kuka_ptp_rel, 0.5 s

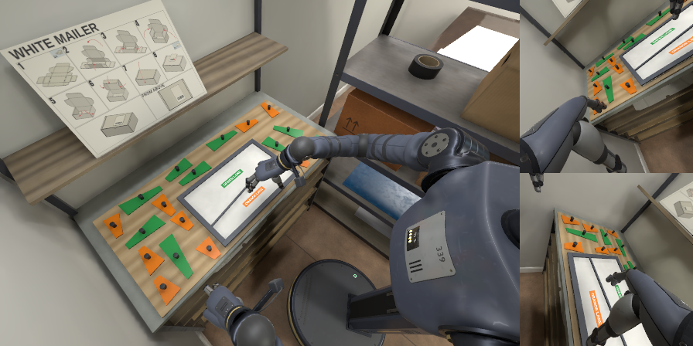R joints 24 40 -28 120 37 -81 22, 499 -191 164, 0 0 -100, 94 34 0, 96, tips 15 -12 123, 23 106 124, 6 106 125, -10 40 66, -21 39 60. L joints 20 32 -20 120 33 -87 15, 500 190 165, 0 0 -100, -94 34 0, 96, tips 15 12 123, 23 -106 124, 6 -106 125, -10 -40 66, -21 -39 60. Torso joints 827. Base. Camera 409 229 889, 15 -54 -83, -96 -28 1

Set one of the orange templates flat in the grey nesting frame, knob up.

R: PTP_REL {A1 -0.62, A2 0.58, A3 0.46, A4 0.60, A5 0.25, A6 0.26, A7 0.04}
L: PTP_REL {A1 0.16, A2 -0.15, A3 -0.21, A4 0.37, A5 -0.27, A6 -0.37, A7 0.29}
SET_base({forward 86.0, left -6.5, turn_left -9.02})
